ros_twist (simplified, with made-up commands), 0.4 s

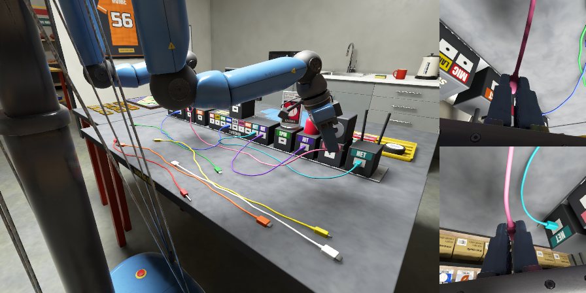R 446 -432 136, 25 -35 -90, 81 59 0, 10. L 477 209 135, 27 29 -92, -72 70 1, 10. Base. Camera -168 -625 377, 65 66 -39, 71 -70 -1

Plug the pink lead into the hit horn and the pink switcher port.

right_twist: {linear: {x: 0.051, y: 0.027, z: 0.001}, angular: {x: -0.01, y: 0.01, z: 0.68}}
right_gripper: {position: 0.000}
left_twist: {linear: {x: 0.024, y: -0.139, z: 0.000}, angular: {x: -0.03, y: 0.02, z: -0.56}}
left_gripper: {position: 0.000}
cmd_vel: {linear: {x: 0.000, y: 0.000}, angular: {z: 0.000}}
